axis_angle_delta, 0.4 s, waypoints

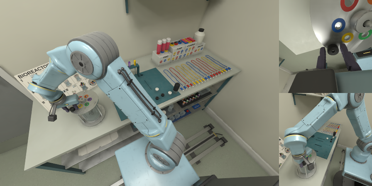R 454 359 190, 0 0 -100, -13 -99 0, 36. Base. Camera 8 151 710, 56 -28 -78, -45 -90 0

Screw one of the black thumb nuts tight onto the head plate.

position: -1.5 -0.5 0.0; rotation: 0.00 0.00 1.00 52.5
base: 0.0 0.0 0.0
